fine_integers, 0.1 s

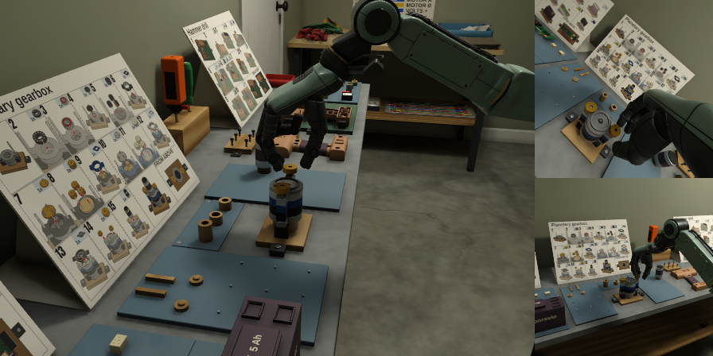R 547 -109 110, 0 0 -100, 97 -24 0, 27, tips 20 34 149, 32 82 150, 8 79 150, -13 49 79. Camera 754 659 437, -19 -89 -42, -98 21 0
54656,-10895,10990,24758,19296,14,2731,2017,3401,14867,3161,8153,15043,838,7931,15011,-1337,4857,7921

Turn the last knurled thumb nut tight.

54885,-12625,10880,24812,19264,-50,2550,2004,3405,14884,3093,7858,14984,852,7789,14921,-1340,4816,7911
